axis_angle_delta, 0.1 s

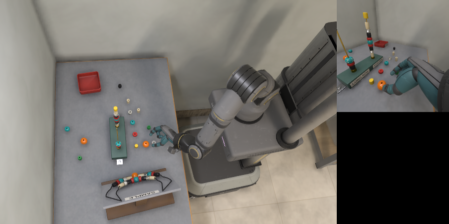R 443 47 811, 67 0 -74, 0 -100 0, 19, tips 13 17 105, 13 61 106, 6 36 61. Base. Camera 603 432 1959, -19 -38 -90, -97 22 11

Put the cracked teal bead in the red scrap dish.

position: 4.8 0.0 2.4; rotation: -0.79 -0.52 -0.33 0.1; gripper: 2.0; thumb: 0.0 0.0 0.0; index: 0.0 0.0 0.0; middle: 0.0 0.0 0.1
base: 0.0 0.0 0.0
